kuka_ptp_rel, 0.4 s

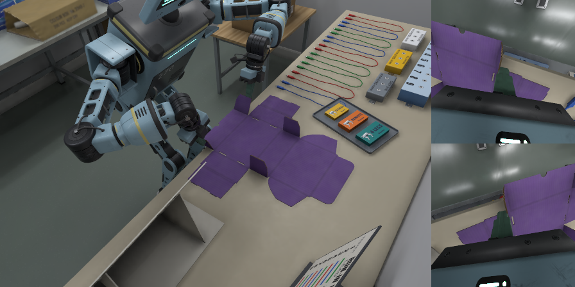R joints 108 63 -69 121 97 -85 58, 443 -237 64, 0 29 -96, 2 96 29, 0. L joints 128 36 -93 117 96 -71 80, 445 64 64, 0 -29 -96, 1 96 -29, 0. Torso joints 316. Base. Camera 1027 -837 913, -46 53 -72, 80 60 -7

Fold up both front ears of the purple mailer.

R: PTP_REL {A1 -2.75, A2 -5.87, A3 -1.11, A4 0.62, A5 -3.65, A6 5.36, A7 5.15}
R: GRIP(0.2)
L: PTP_REL {A1 -2.88, A2 -6.73, A3 -1.04, A4 -3.40, A5 -3.52, A6 5.61, A7 3.29}
